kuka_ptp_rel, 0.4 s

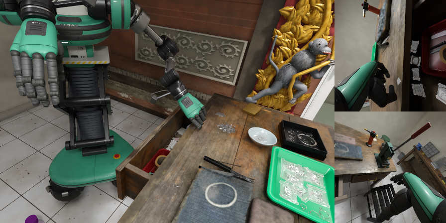R joints 103 20 -86 90 60 -82 71, 577 17 266, 0 0 -100, 100 0 0, 96, tips 15 -12 123, 21 106 124, 4 106 125, -13 107 122, -28 104 102. L joints -1 51 -7 110 3 -66 23, 467 463 19, -2 56 -83, -100 -7 -2, 12, tips 17 -28 106, 18 -66 108, 6 -43 74, -10 -40 66, -21 -39 60. Torso joints 234. Camera 1006 128 461, -79 29 -53, 29 95 8

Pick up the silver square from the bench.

R: PTP_REL {A1 -0.01, A2 -0.04, A3 -0.01, A4 -0.07, A5 0.00, A6 0.02, A7 -0.02}
L: PTP_REL {A1 0.14, A2 -0.69, A3 -0.63, A4 -1.13, A5 -0.97, A6 0.78, A7 0.45}
L: GRIP(11.9)
